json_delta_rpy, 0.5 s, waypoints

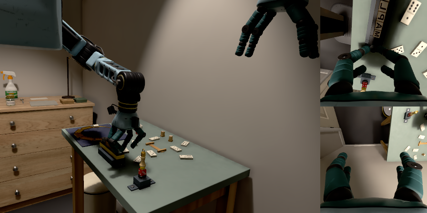R 462 -360 381, 0 0 -100, 0 100 0, 112, tips 19 -66 131, 19 66 131, -19 66 131, -19 -66 131. L 315 2 59, -4 8 -100, 97 22 -2, 13, tips 19 14 131, 19 -15 132, -19 -23 109, -19 23 109. Base. Camera 7 -599 343, 58 79 -20, 81 -58 6

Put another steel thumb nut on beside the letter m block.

{"right": {"position": {"x": 0.2, "y": 0.7, "z": 0.2}, "index": {"index_x": 0.0, "index_y": -0.1, "index_z": 0.0}}, "left": {"position": {"x": -21.3, "y": 11.2, "z": 1.3}, "rotation": {"roll": -4.8, "pitch": -2.1, "yaw": -76.1}, "grip": 0.00, "thumb": {"thumb_x": -0.1, "thumb_y": -5.6, "thumb_z": -1.8}, "index": {"index_x": 0.0, "index_y": 10.4, "index_z": -3.8}, "middle": {"middle_x": 0.0, "middle_y": -0.1, "middle_z": 0.0}, "ring": {"ring_x": 0.0, "ring_y": 0.7, "ring_z": -0.5}}}
